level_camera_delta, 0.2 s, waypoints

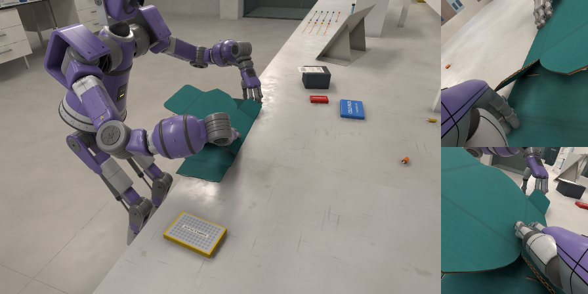R -24 576 850, -24 94 22, 47 -9 88, 32, tips 51 105 75, 27 147 92, 5 156 98, -18 143 99. L 110 562 1203, 1 100 -1, -39 1 92, 40, tips 15 -20 124, 21 -74 126, 4 -74 125, -12 -75 122. Base. Camera 1479, -1 55 83, 100 2 0

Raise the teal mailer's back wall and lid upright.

R494516494486498513485t504499499i494472524m495469526r501499501 L501517501501500501504t496504500i500500499m500500500r500499500
